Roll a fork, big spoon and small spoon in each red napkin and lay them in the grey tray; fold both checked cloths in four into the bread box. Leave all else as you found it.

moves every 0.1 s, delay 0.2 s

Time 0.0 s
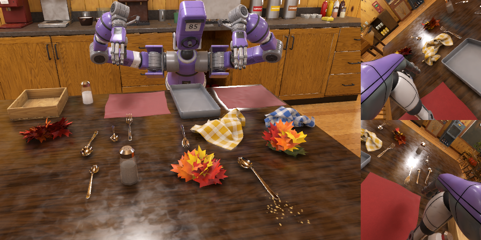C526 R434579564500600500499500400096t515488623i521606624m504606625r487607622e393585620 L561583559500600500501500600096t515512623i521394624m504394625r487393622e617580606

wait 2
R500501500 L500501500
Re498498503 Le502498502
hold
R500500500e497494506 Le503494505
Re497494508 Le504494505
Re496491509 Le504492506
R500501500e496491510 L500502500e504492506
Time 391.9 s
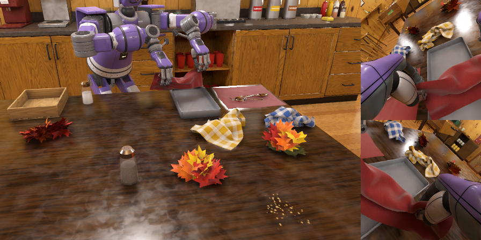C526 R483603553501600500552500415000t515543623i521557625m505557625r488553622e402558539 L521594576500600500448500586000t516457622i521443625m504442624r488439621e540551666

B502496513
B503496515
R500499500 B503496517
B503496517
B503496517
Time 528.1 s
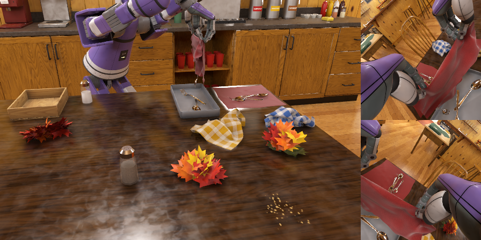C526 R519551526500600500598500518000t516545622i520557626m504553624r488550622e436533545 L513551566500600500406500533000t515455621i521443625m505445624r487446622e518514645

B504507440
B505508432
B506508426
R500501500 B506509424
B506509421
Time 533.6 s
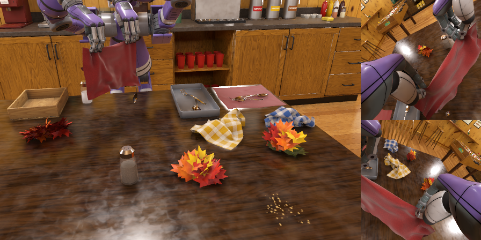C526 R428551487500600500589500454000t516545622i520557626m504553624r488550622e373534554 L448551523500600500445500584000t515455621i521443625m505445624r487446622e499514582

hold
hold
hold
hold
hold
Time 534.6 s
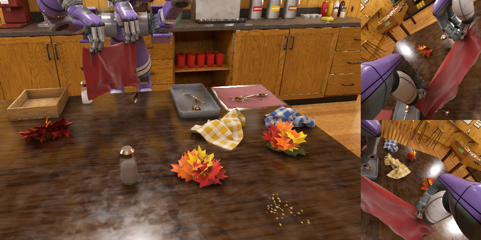C526 R428551487500600500589500454000t516545622i520557626m504553624r488550622e373534554 L448551523500600500445500584000t515455621i521443625m505445624r487446622e499514582

hold
R500500503500501500500 L501500502500501500500
R500500507500503500500 L502500505500502500500
R499501513500505500500 L504501509500505500500
R498501519500507500500 L506502513500507500500
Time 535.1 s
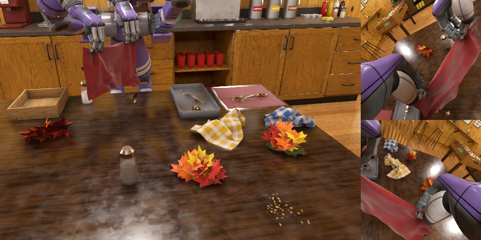C526 R428551488500600500589500454000t516545622i520557626m504553624r488550622e372534554 L448551523500600500446500584000t515455621i521443625m505445624r487446622e500514582

R498502524500509500500 L508502516500508500500
R498503528500510500500 L509501518500509500500
R498502530500510500500 L509502519500510500500
R498502529501510499500 L509502519500510500500
R498502529501511499500e478500508 L510502520501510500500
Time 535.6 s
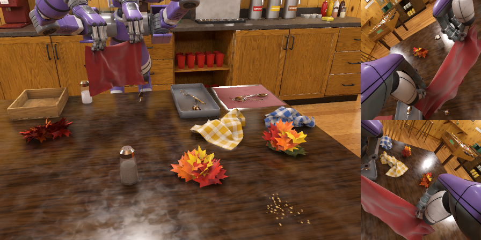C526 R427552498499600500582500442000t516545622i519557626m504553624r488550622e359538556 L451552530500600500457500590000t515455621i521443625m505445624r487446622e508515585

R498502529501510500500e481497508 L510502519501509500500
R498502529500510500500e483496508 L509502519500509500500
R498502529500510500500 L508502519500510500500
R498503529501510500500 L507503518501509500500
R498503529501509500500i500484493 L506503517501509500500
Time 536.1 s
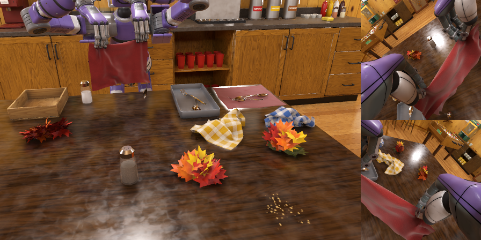C526 R426553514500600499569499428000t516545622i519557626m504553624r488550622e348537560 L456553540500600500473500596000t515455621i521443625m505445624r487446622e520517592

R498503528501509500500 L505504516500509500500
R498503528501509500500 L505504516500509500500
R498504529500509500500 L505504516501509500500e514513507
R498504529500509501500 L504504516501509500500
R498504529501509501500 L504504516500509500500
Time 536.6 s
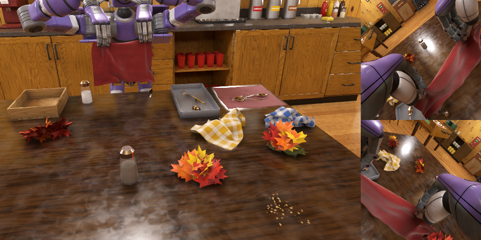C526 R425555531501600500554499416000t516545622i519557626m504553624r488550622e343536563 L460555550500600500492501600000t515455621i521443625m505445624r487446622e528521598

R499504529501508500500 L504504516500509500500
R499504529501508500500 L504504516500509500500
R499504528501509500500e504490501 L504504516501508500500
R499503526500508500500e505489501 L504503514501508500500
R498502522500507501500e504489501 L504503512500507500500
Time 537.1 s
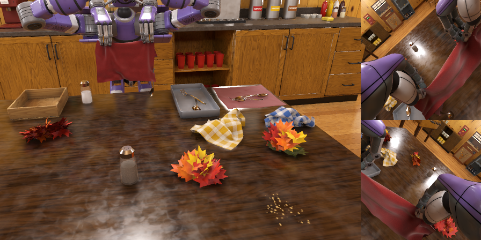C526 R424558546500600500540500408000t516545622i519557626m504553624r488550622e342534564 L462558559500600499508501600000t515455621i521443625m505445624r487446622e535526603

R499502515501505501500 L502502509500505500500
R500502509501503500500 L501501505
R500501505 L501500502501501500500
hold
hold
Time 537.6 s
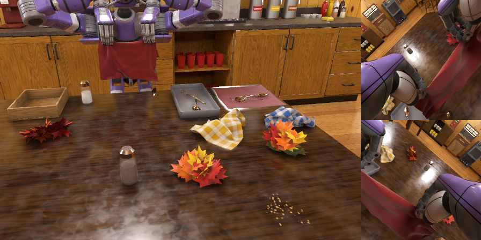C526 R424559555500600500530500405000t516545622i519557626m504553624r488550622e344529564 L464559564500600500517500599000t515455621i521443625m505445624r487446622e539528607

hold
hold
hold
hold
hold
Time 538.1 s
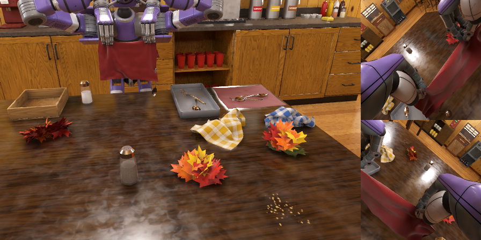C526 R424559555500600500530500405000t516545622i519557626m504553624r488550622e344529564 L464559564500600500517499598000t515455621i521443625m505445624r487446622e539529607

hold
hold
R500501500 L500502500
R500503499 L500504499
R501506498 L501506498
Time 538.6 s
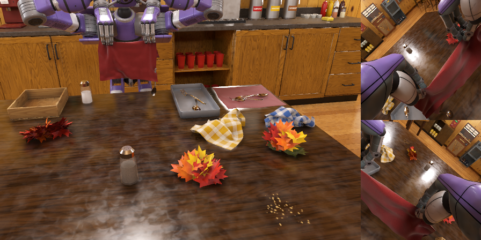C526 R424559555500600500531500405000t516545622i519557626m504553624r488550622e344529564 L464559564500600500517500598000t515455621i521443625m505445624r487446622e539528607

R501509497 L501508497
R501511497 L501511497
R501512496 L502512496
R502513494 L502513494
R502513493 L502513493
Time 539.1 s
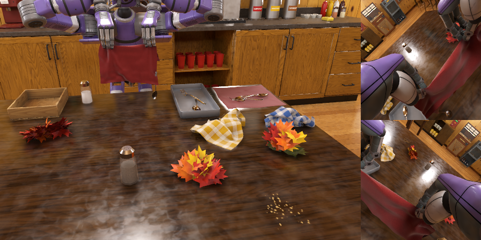C526 R424563554500600500531500405000t516545622i519557626m504553624r488550622e344531563 L464563562500600501517499598000t515455621i521443625m505445624r487446622e540531607

R502513491 L502513491499500500500
R502513490 L502513489
R502513488 L503512488
R503512488 L503513488
R503513488 L503513488
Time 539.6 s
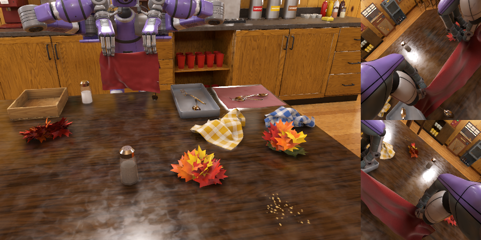C526 R425570549500600500530500405000t516545622i519557626m504553624r488550622e344536562 L465570558500600500517500598000t515455621i521443625m505445624r487446622e540535606

R502513487 L502513488
R502513487 L502512488e499503498
R502512487 L502512487
R503513488e501505499 L503512487
R503513487 L503513487
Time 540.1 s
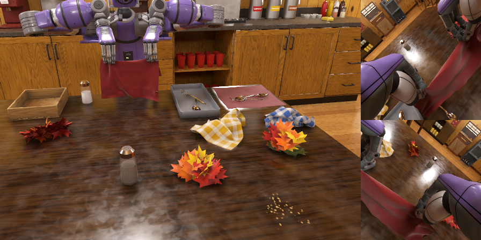C526 R427577542500600500530500405000t516545622i519557626m504553624r488550622e344541561 L466577551500600500517500598000t515455621i521443625m505445624r487446622e540539605

R503514486 L503514487
R503515486 L503516486
R502515485 L503515485
R502516485 L503516484
R503516484 L502516484
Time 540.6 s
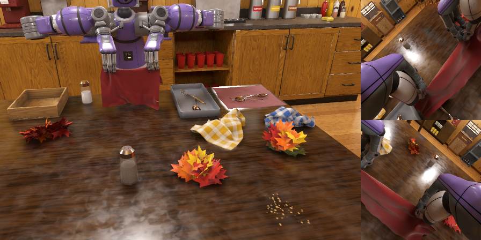C526 R428584535500600500531500405000t516545622i519557626m504553624r488550622e345545560 L468584544500600500517500598000t515455621i521443625m505445624r487446622e540542603

R503516484 L503516484
R503517484 L503516484
R503516484 L503516485
R503515485 L503516485
R503516485 L503516484
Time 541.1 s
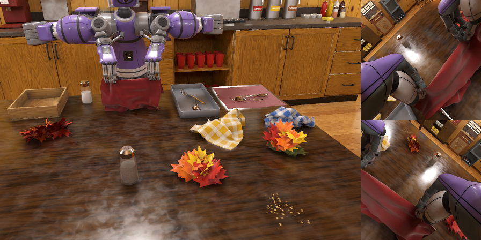C526 R429592527500600501531500405000t516545622i519557626m504553624r488550622e346550559 L469592536500600500517500598000t515455621i521443625m505445624r487446622e538547600

R503516484e505505498 L503516484
R502516483 L503516484
R502515484 L503516485
R503516485 L503515485
R503514485 L503514485e495503494
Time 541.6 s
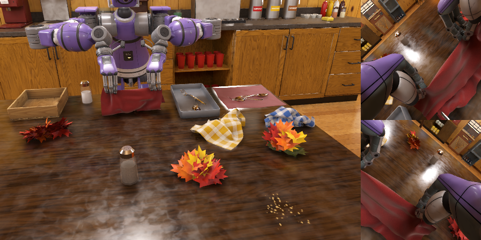C526 R431601518500600501530501405000t516545622i519557626m504553624r488550622e349554558 L471601527500600500517500598000t515455621i521443625m505445624r487446622e536551597

R503513485 L503513485
R502512485 L503511485
R502511486 L502511485
R503511486 L502511485
R503511486 L503511486
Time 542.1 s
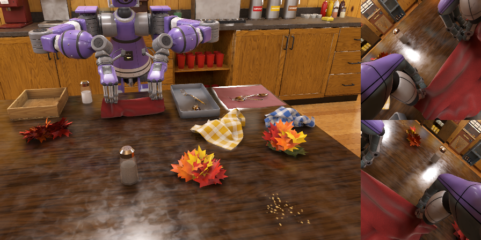C526 R432608510500600501531500405000t516545622i519557626m504553624r488550622e352558557 L472608519500600500517500598000t515455621i521443625m505445624r487446622e534554594

R503511486 L503511486
R502510486 L503511486
R502510488 L502510488
R502509490e506501498 L502508489
R502506492 L502505492
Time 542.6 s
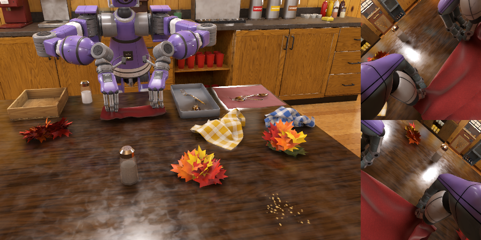C526 R433614503500600501531500405000t516545622i519557626m504553624r488550622e356561556 L473614511500600500517500598000t515455621i521443625m505445624r487446622e530557590

R501502494 L501503495
R500501498
L500501500
hold
hold
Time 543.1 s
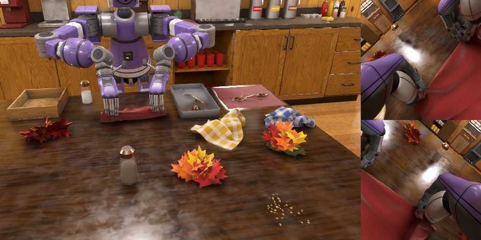C526 R434616500500600500531500405000t516545622i519557626m504553624r488550622e358562555 L474616508500600500517500598000t515455621i521443625m505445624r487446622e528559589

hold
R500501498 L500501498
R501501497 L500501497
R502502494 L501502494
R502503491 L502502492
R502504488 L502503489
R502504487 L502504487e493499494
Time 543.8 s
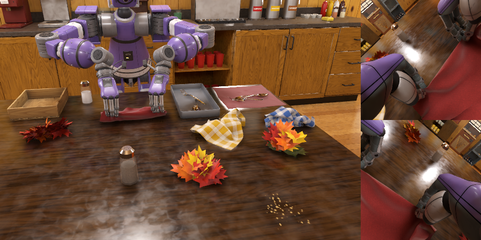C526 R434617498500600500531500405000t516545622i519557626m504553624r488550622e359562555 L474617507500600500517500598000t515455621i521443625m505445624r487446622e528559588

R502504487 L502505487
R502504486 L503504487
R503504486 L502505488
R503505488 L502505488
R502506489 L502505489
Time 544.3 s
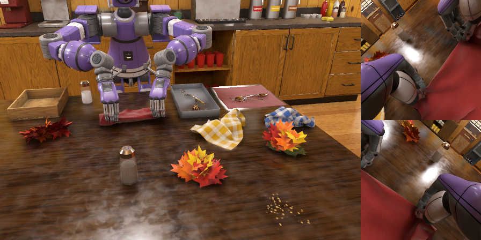C526 R435619492500600501531500405000t516545622i519557626m504553624r488550622e363563554 L475619501500600500517500598000t515455621i521443625m505445624r487446622e524560585

R502506490 L502505489
R501506491 L502506490
R501506492 L501507491
R501506493 L502506492
R501505494 L501505493
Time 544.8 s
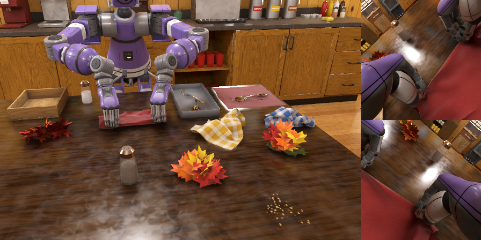C526 R436622486500600501531500405000t516545622i519557626m504553624r488550622e368565553 L476622495500600500517500598000t515455621i521443625m505445624r487446622e520562582

R501504496 L501504495
R501502497 L501502497
hold
hold
hold
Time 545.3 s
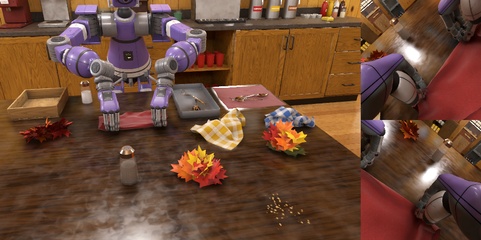C526 R437624483500600500531500405000t516545622i519557626m504553624r488550622e371566553 L477624492500600500517500598000t515455621i521443625m505445624r487446622e517563581

L500501500
Rt502516493i501485495m501496498r500501500 Lt503486494i499511496m500503499
Rt500505497i501493497m500501499r500505500 Lt501496498i500505498m499500500r500497500
Rt499492501i501501499m500506500r500510500 Lt500509502i500499500m499496501r500493500
Rt498488502i501504499m500508501r500510500 Lt500513503i500496501m500494501r500493500
Rt498487503i501505500m500507502r500507500 Lt500514503i500495501
Rt499492502 Lt500507502i500497501
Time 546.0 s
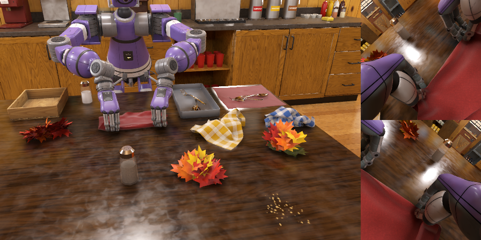C526 R437624483500600500531500405000t516544622i520557625m504555624r488555622e371566553 L477624492500600500517500598000t515456622i521443624m504444624r487443622e517563581

Rt500497500i500501500m500501500
hold
hold
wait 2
R500499500 L500498500
R500498500 L500497500
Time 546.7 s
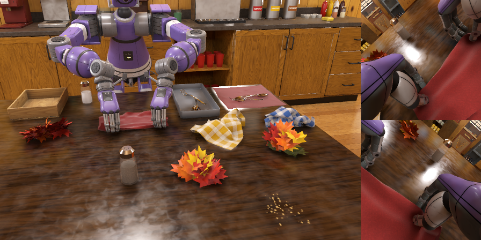C526 R437624483500600500530500405015t515532624i521561625m504561625r488562622e371566553 L477624492500600500517500598015t515468625i521439626m504438625r487439622e517563581

R500494500t500503500m500499500r500496500 L500494500
R500492501t501507498i500497499m500498499r500495500 L500492500
R499489502t500500501i500500501m500501500r500501500 L500489502
R498487503t500498501m500501501e494490499 L500487504500498500500
R496485507500501500500i500501501m500501501 L500485507500496500500e507490504
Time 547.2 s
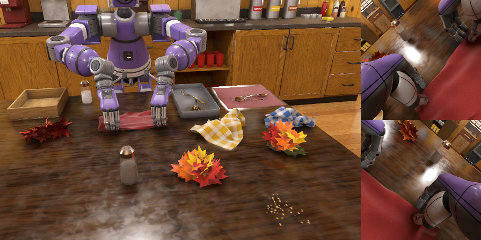C526 R437622483500600500531500405009t515536623i521560624m504560625r488558622e370565553 L477621492500600500517500598015t515468625i521439626m504438625r487439622e518563581

R493484511t500496500i500503500m500503500r500504500 L501484511500495500500t500501499i500498499m500499500r500498500e509487505
R491482514500501500500t500491500i500508500m500508500r500508500 L501483514500493500500t500507499i500493499m500493500r500492499
R489482517500502500500m500508500r500508500 L500483517500491500500t500508500i500492500m500492500r500491500
R489482518500502500500 L500482518500491500500
R489483518500502500500 L501482517500491500500
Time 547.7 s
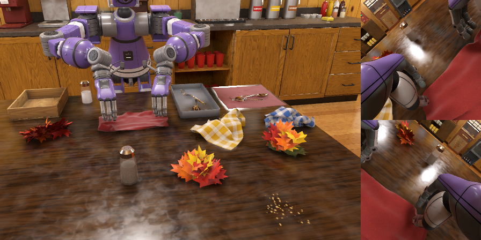C526 R434613489500600500529500404024t515528625i521566626m504566625r488567622e364560554 L477613497500600499508501600022t515471624i521435625m504435625r487434622e522557583

R491485516 L500484515500492500500
R492486513500501500500 L500486514501493500500
R494490509 L500490510501495500500
R496494506 L500494506
R499497503 L500498503500499500500
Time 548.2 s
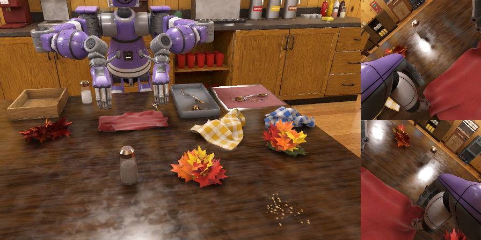C526 R429605497501600499526499403030t515524625i521569626m504570626r488570622e355557556 L477605505500600499493501600031t515476625i521431625m504430625r487429622e527553587

hold
hold
hold
R501500502500499500500t500505500i500495500m500495500r500495500 L499500500500502500500t500493500i500505500m500504500r500506500
R503500504500497500500t501508498i500495498m500498499 L500500500500504500500
R505500508500493500500t500503500i500496500m500498500r500498500 L500501500500507500500t500493500i500505500m500504500r500506499
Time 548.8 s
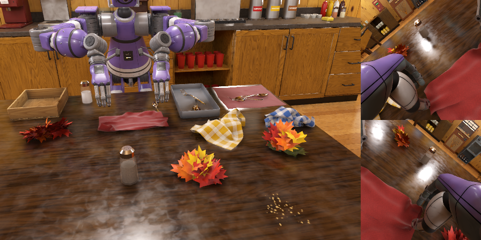C526 R428604498500600499526499403030t515524625i521569626m504570626r488570622e353556556 L477604506500600499492501600031t515476625i521431625m504430625r487429622e527552587

R507500512500489500500t500504499i500497499m500499499r500498500 L500501500499510501500t500495500i500505500m500504500r500505499
R509501515500485500500t501510498i499493499m500496499 L500501501499513501500i500504500m500504500
R510501517501484500500t500499500i500499500m500499500 L501501501499514501500m500504500e507499507
R511500517501484500500t500505499i500497500m500498500 L500501501499515500500t501495499i500503500m500501500
R511499518500483500500t499494502i500504501m500500501e497497501 L500501501498516500500t500500499i500501500m500502500
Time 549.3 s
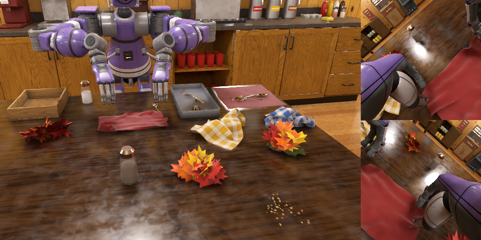C526 R431604503501600499541499409017t515532623i521562625m504566625r488565622e352556557 L477604507499600498507502600015t515467625i521438626m504437625r487438621e529553589

R511500517500483500500 L500502501499515501500t500501500
R511500518500483500500 L501502500499515501500i500499500
R511500518500483500500 L501502500499515501500
R511500517501483500500 L500501501499516501500
R511500518501483500500 L500501501499516501500
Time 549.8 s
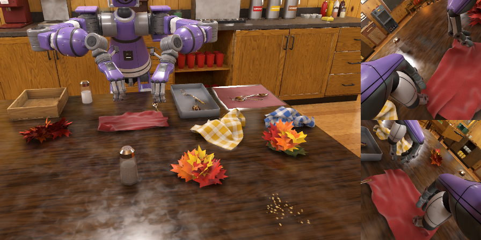C526 R437604512500600499566499425019t515530625i521564625m504565625r488565622e350556557 L477605507498600496534504594012t515467624i521440625m504440625r487439621e532554592

R511500517500483500500 L500501501498515501500
R511500518500483500500 L500502501498515501500
R511500517500483500500 L500502501499516500500
R511500517501483500500e505499498 L500502501499516500500
R512501516501484500500e507499497 L500503501499515501500
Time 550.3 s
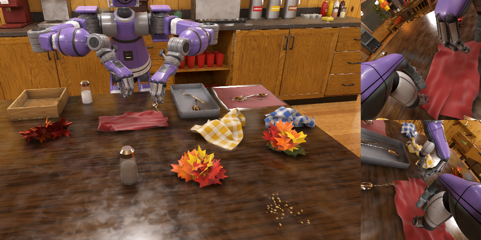C526 R443604521500600499586500449020t515529625i521564625m504565625r488565622e351557557 L477605507495600494559507581012t515467625i521440626m504440625r487439621e532557593

R514503515500485500500 L500504501499514501500e497504497
R515505512500486500500 L499507502499513501500
R517507510500486500500 L498508502499512501500
R518509508500487500500 L498511503500511501500
R519511508501487500500 L498511503500511501500
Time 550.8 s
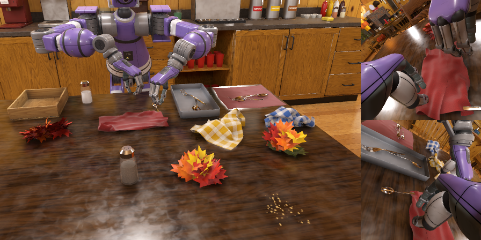C526 R450605529500600500597500476020t515529625i521564625m504565625r488565622e355558556 L477607508492600494578510562012t515467625i521440626m504440625r487439621e531560591

R519511507501487500500 L498512503499510501500
R520511507500487500500 L497512503499510501500
R520510506500488500500 L497511503500510501500
R520510507500488500500 L498511503500511501500
R519511507500488500500 L498512503499511501500
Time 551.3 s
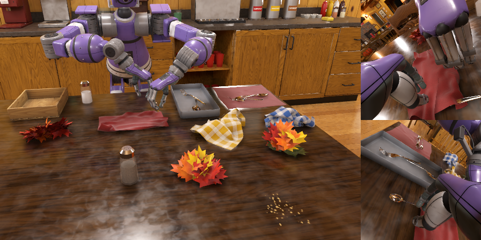C526 R460610533500600500600500501020t515529625i521564625m504565625r488565622e366563553 L476613510489599495588512545012t515467625i521440626m504440625r487439621e528565589

R518510506499489499500e521504499 L497511503499509501500
R515507505500490499500 L498509502500508500500
R511505504500493500500 L498506501500506500500
R506504502500496500500 L499504501500503500500
R503502501 L500502501
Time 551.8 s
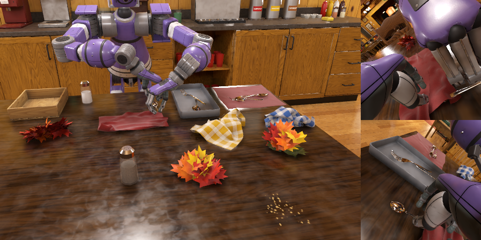C526 R470615537500600500598500522020t515529625i521564625m504565625r488565622e377566553 L474619511487599496595514528012t515467625i521440626m504440625r487439621e524569587

hold
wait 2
Rt500499500i500502501m500499499
Rt500490501i500512502m500492494r500495497
Rt500476502i498525502m501481477r501482484
Rt500465499i495535498m502480461r502475465
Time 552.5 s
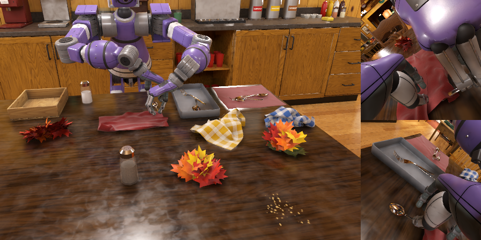C526 R472616537500600500597500525020t515529625i521565626m504564625r488565622e380567553 L474620511487599497596514526012t515467625i521440626m504440625r487439621e523570587

Rt501471498m502489459r503481456
Rt500480496i496517496m501497476r501494466
Rm500499491r500502481
Rt500496499m500500496r500501491
Rm500501497
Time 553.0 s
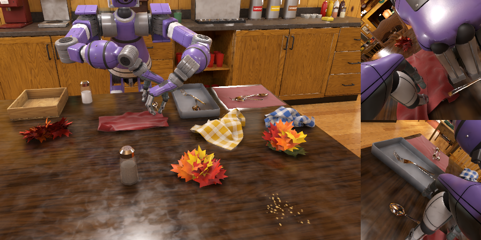C526 R472616537500600500597500525066t515492624i516603625m506543578r490539575e380567553 L474620511487599497596514526012t515467625i521440626m504440625r487439621e523570586

Rt500510502i500495502
R500501500t500516501i500489502r500500499
R500502500t500515500i500489502 L500501500
R500503500500499500500t500510495i500488498 L499503500
R499503501t500509489i500490492 L499504500
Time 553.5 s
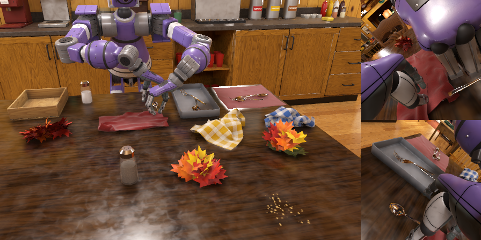C526 R472616537500600500597500525065t515493624i515603625m506543575r490540566e380567553 L474620511487599497596514526012t515467625i521440626m504440625r487439621e523570586

R499504501t501511484i500489488 L499503500
R499504500t501509487i501489485 L499503501
R500505500500499501500t501511492i501490489 L499504501
R500504501t501510497i502490494 L499504500
R500504501t501511499i501491499 L499503500
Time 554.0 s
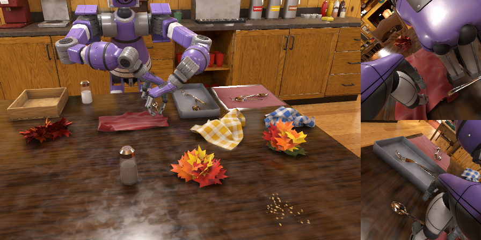C526 R471618537500600500597500526032t516515609i515580613m506543575r490540566e379568553 L474622512487599496596514526012t515467625i521440626m504440625r487439621e523571587

R499503500t501508500i501490500 L499502500
R499502500i500495500 L500502501
Rt500502500
R500501501500499500500t499496499i501495498m500500499r500500499
Rt499496500i500498500r500501500
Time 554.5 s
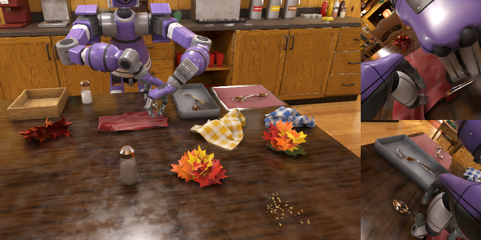C526 R471620537499600500596501527012t517528607i517567608m506543575r490540566e380569553 L473623512487599496596514526012t515467625i521440626m504440625r487439621e523572587

R500500500t500502500r500500501
Rt501505499i501497499m500500499r500500499
Rt501501500i500499500m500500501r500499500
Rt500501499i500498499m500500501
Rt500500501i499502501r500500501
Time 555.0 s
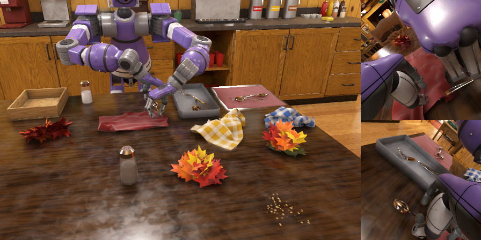C526 R471620538499600500596501528009t517529606i518563608m506543573r490540566e380569553 L473623512487599497596514526012t515467625i521440626m504440625r487439621e523572587

Rt500501500
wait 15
R500501500 L500501500
R500503500 L500502500
R500504500 L500503500
R500504500 L500503500
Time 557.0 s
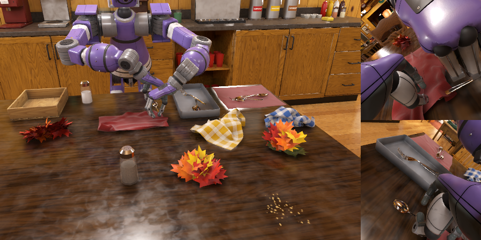C526 R471620538499600500596500528008t517530606i518564608m506543574r490540566e380569553 L473623512487599497596514526012t515467625i521440626m504440625r487439621e523572587

R500503500 L500503500
R500504500 L500503499
R500504499 L500503499
R500504499 L500503500
R500504499 L500504500
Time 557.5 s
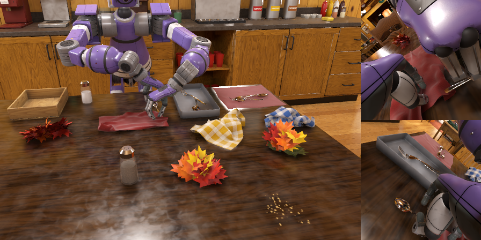C526 R471622538499600500596501528008t517530606i518564608m506543574r490540566e380570554 L473625512487599497596514526012t515467625i521440626m504440625r487439621e522573587

R500500500 L500500500
hold
hold
hold
hold
